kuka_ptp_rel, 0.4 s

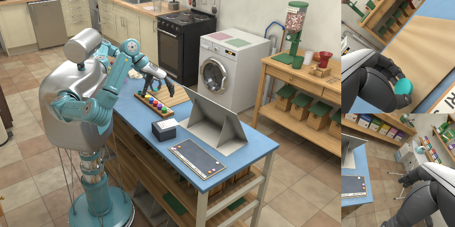R joints 114 38 -55 90 75 -113 44, 489 -231 487, 0 0 -100, 100 0 0, 96, tips 15 -12 123, 21 106 124, 4 106 125. L joints 86 111 -109 116 42 -40 66, 308 581 59, 0 0 -100, -82 -57 0, 28, tips 15 -26 124, 24 -70 125, 6 -69 125. Torso joints 369. Base. Camera 703 -1304 1090, -12 83 -55, 99 15 0

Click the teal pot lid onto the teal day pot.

R: PTP_REL {A1 0.08, A2 -0.04, A3 0.02, A4 -0.06, A5 0.01, A6 -0.05, A7 -0.02}
L: PTP_REL {A1 -2.76, A2 15.44, A3 -0.78, A4 12.47, A5 -3.49, A6 2.62, A7 -2.28}
L: GRIP(13.5)
L: SET_index({index_x -0.4, index_y -1.4, index_z 0.0})
L: SET_middle({middle_x 0.0, middle_y -1.0, middle_z 0.1})
